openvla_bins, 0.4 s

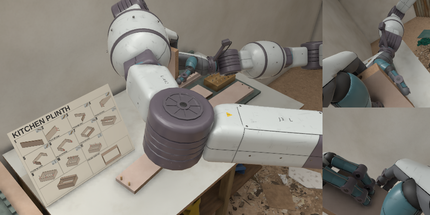R 15 -111 1170, -62 50 -61, -79 -39 48, 95, tips 22 0 154, 34 115 155, 9 115 155. L 9 -136 1143, 1 77 64, -63 50 -59, 12, tips 22 -41 153, 30 -73 154, 6 -74 154. Base. Camera 1078, 0 -77 -63

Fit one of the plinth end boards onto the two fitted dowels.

129 127 130 128 128 128 211 128 127 129 128 130 128 128 131 128 128 128 128 128 128 128 1 128 128 128 128 128 128 128 128 128 128 128 128
